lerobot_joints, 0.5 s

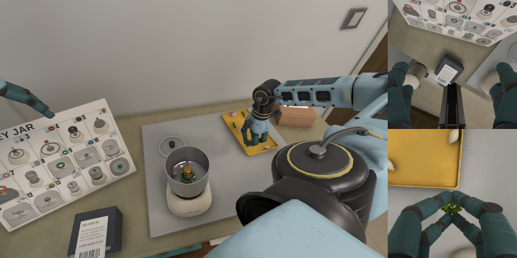R joints 66 112 -94 109 -90 61 20, 268 -547 108, 0 0 -100, -92 39 0, 0, tips 18 -7 131, 19 5 132, -19 6 132, -19 -6 132. L joints 110 -13 -105 22 -64 101 -55, 577 0 380, 0 0 -100, 0 -100 0, 112, tips 19 66 131, 19 -66 131, -19 -66 131, -19 66 131. Torso joints 818. Base. Head -46 46. Camera 109 -62 659, 48 -50 -72, -72 -69 0
{"right_j1.pos": 65.6, "right_j2.pos": 111.9, "right_j3.pos": -94.3, "right_j4.pos": 109.1, "right_j5.pos": -90.5, "right_j6.pos": 61.4, "right_j7.pos": 20.2, "right_grip.pos": 0, "right_thumb_x.pos": 18.4, "right_thumb_y.pos": -6.8, "right_thumb_z.pos": 131.0, "right_index_x.pos": 18.6, "right_index_y.pos": 5.2, "right_index_z.pos": 131.6, "right_middle_x.pos": -18.6, "right_middle_y.pos": 5.8, "right_middle_z.pos": 131.7, "right_ring_x.pos": -18.6, "right_ring_y.pos": -6.1, "right_ring_z.pos": 131.9, "left_j1.pos": 110.5, "left_j2.pos": -12.5, "left_j3.pos": -105.1, "left_j4.pos": 22.2, "left_j5.pos": -64.5, "left_j6.pos": 101.4, "left_j7.pos": -55.3, "left_grip.pos": 100, "left_thumb_x.pos": 18.6, "left_thumb_y.pos": 66.1, "left_thumb_z.pos": 131.0, "left_index_x.pos": 18.6, "left_index_y.pos": -66.1, "left_index_z.pos": 131.0, "left_middle_x.pos": -18.6, "left_middle_y.pos": -66.1, "left_middle_z.pos": 131.0, "left_ring_x.pos": -18.6, "left_ring_y.pos": 66.1, "left_ring_z.pos": 131.0, "t1.pos": 817.8, "forward.pos": 0.0, "left.pos": 0.0, "turn_left.pos": 0.0, "pan.pos": -46.4, "tilt.pos": 46.2}

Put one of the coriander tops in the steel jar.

{"right_j1.pos": 71.2, "right_j2.pos": 109.8, "right_j3.pos": -79.0, "right_j4.pos": 132.4, "right_j5.pos": -89.9, "right_j6.pos": 80.9, "right_j7.pos": 32.8, "right_grip.pos": 0, "right_thumb_x.pos": 18.4, "right_thumb_y.pos": -1.8, "right_thumb_z.pos": 129.0, "right_index_x.pos": 18.6, "right_index_y.pos": -2.5, "right_index_z.pos": 128.6, "right_middle_x.pos": -18.6, "right_middle_y.pos": -3.2, "right_middle_z.pos": 127.7, "right_ring_x.pos": -18.6, "right_ring_y.pos": 2.8, "right_ring_z.pos": 128.0, "left_j1.pos": 110.4, "left_j2.pos": -12.9, "left_j3.pos": -105.1, "left_j4.pos": 21.7, "left_j5.pos": -64.5, "left_j6.pos": 101.4, "left_j7.pos": -55.6, "left_grip.pos": 100, "left_thumb_x.pos": 18.6, "left_thumb_y.pos": 66.1, "left_thumb_z.pos": 131.0, "left_index_x.pos": 18.6, "left_index_y.pos": -66.1, "left_index_z.pos": 131.0, "left_middle_x.pos": -18.6, "left_middle_y.pos": -66.1, "left_middle_z.pos": 131.0, "left_ring_x.pos": -18.6, "left_ring_y.pos": 66.1, "left_ring_z.pos": 131.0, "t1.pos": 817.6, "forward.pos": 0.0, "left.pos": 0.1, "turn_left.pos": 0.0, "pan.pos": -46.4, "tilt.pos": 46.2}
